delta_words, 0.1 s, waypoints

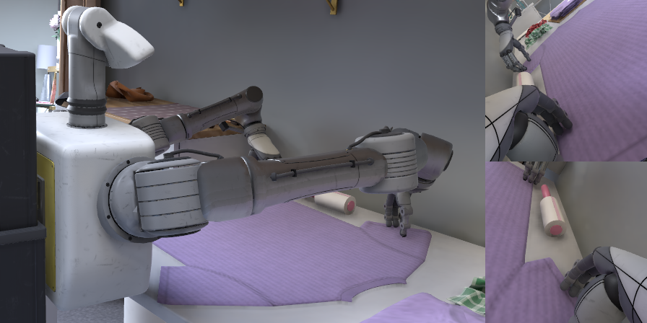R 403 488 1474, 0 100 0, -12 0 99, 50, tips 13 18 134, 25 84 135, 6 84 135, -11 84 131. L 81 487 1772, 0 100 1, -61 -1 79, 50, tips 13 -17 134, 25 -84 136, 6 -84 135, -11 -84 131. Base. Camera 506, 1 23 97, 100 -6 0

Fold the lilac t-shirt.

R down 2 away 2 cw 1 open 1t500499500i500499500m500500500r500500500 L down 2 away 1 ccw 1 open 1t500500500i500500500m500501501r500500500 B500500500
